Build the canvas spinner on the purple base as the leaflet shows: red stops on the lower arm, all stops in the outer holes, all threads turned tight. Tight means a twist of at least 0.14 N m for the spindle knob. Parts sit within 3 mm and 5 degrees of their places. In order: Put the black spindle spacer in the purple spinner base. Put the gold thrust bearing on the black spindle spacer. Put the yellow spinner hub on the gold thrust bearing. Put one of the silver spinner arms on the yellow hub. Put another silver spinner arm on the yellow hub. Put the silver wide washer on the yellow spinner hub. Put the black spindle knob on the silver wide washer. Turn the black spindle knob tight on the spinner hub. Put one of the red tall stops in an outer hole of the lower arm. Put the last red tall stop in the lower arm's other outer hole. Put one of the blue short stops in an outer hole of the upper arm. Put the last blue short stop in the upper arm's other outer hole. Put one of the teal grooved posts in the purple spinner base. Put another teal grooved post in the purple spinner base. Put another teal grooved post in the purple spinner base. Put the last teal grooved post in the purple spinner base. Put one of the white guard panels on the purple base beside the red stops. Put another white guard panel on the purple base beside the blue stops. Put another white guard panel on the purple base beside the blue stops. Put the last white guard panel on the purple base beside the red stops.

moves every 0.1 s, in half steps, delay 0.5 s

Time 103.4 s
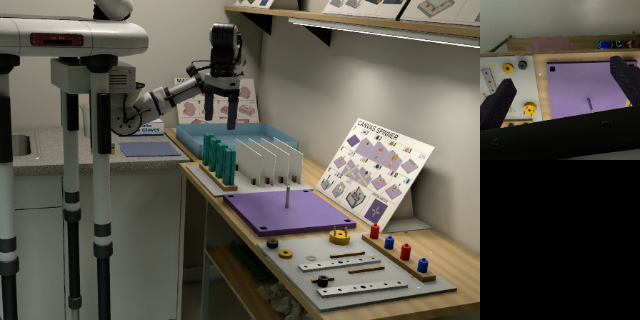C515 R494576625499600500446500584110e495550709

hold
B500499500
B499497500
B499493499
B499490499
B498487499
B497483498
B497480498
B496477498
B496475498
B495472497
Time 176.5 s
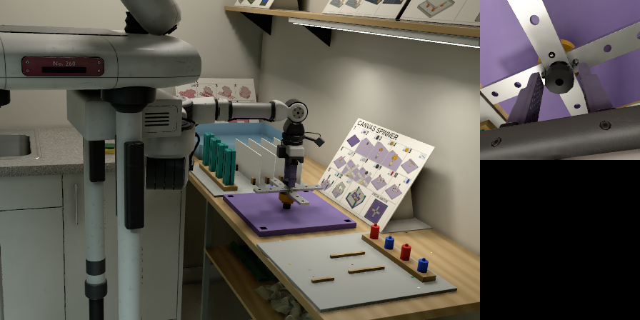C515 R548631675501600499528499404042e461575652

R500500500500392500500e501490498
R500500500500392500500
R500500500499392502500
R500500500499392502500
R500500500500392500500
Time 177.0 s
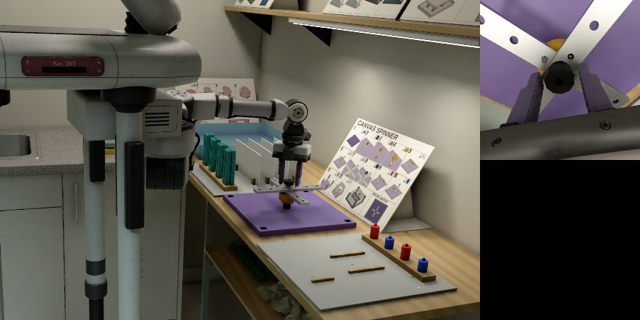C515 R548631675501600499596499473042e462571652

R500500500500392500500
R498500499500398500460
R498500499500436500460
R498500499500478500460
hold
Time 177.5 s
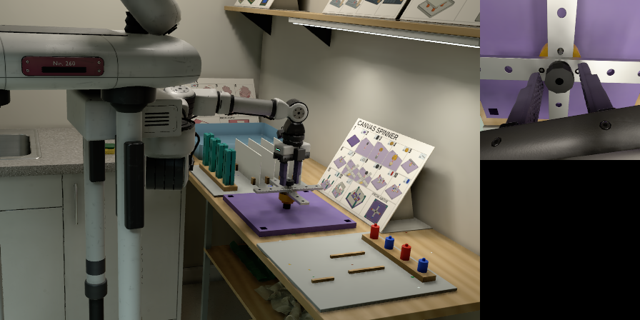C515 R548631675500600499574501567042e462567651

R500502500500508500500
R501500498500544500469
R501500498500586500500
R501500498500606500500
R501500498500610500500
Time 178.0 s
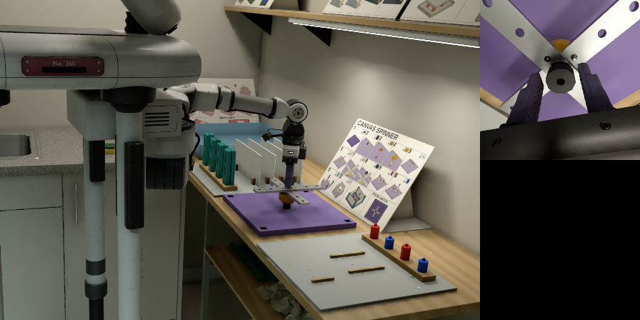C515 R548631675500600499515501599041e462563650

R501500498500610500500e494528506
R501500498500610500500
R501500498500612500500
R501500498500612500500
R501500498500610500500
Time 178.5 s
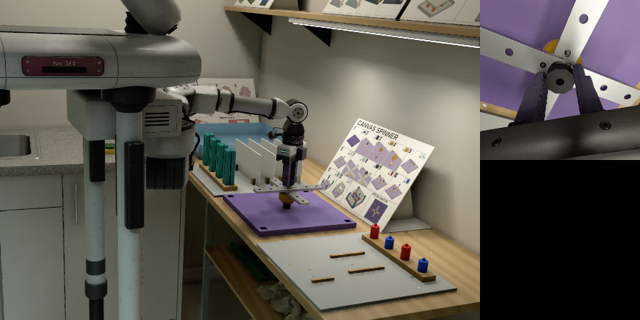C515 R548631675500600499562500579030e462566650

R499500497501610498500
R499500497501610498500
R499500497500610500500
R501500498498610499500
R501500498500610500500
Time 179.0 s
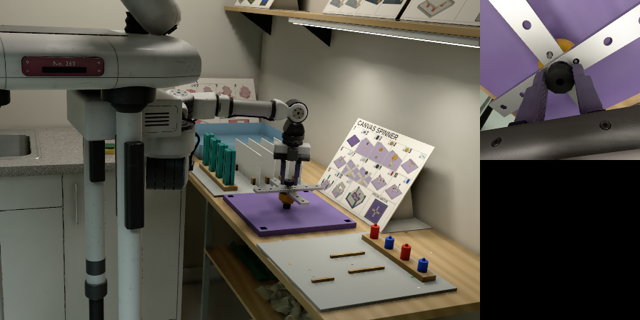C515 R548631675500600499600500499030e462571652

R499500497500608500500
R499500497498608499500
R499500497500610500500
R501500498500610500500
R501500498500608500500
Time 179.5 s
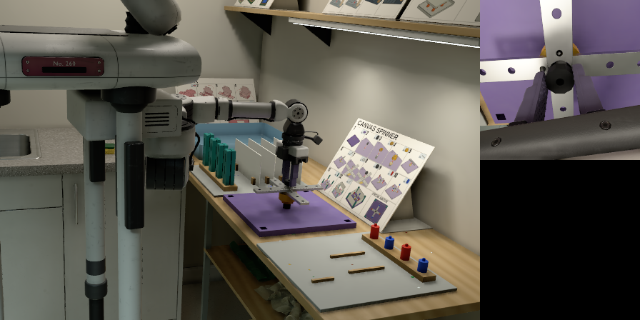C515 R548631675500600499543499409030e461575652

R501500498500608500500
R501500498500610500500e499516502
R501500498500610500500
R501500498500608500500
R501498498499608497500
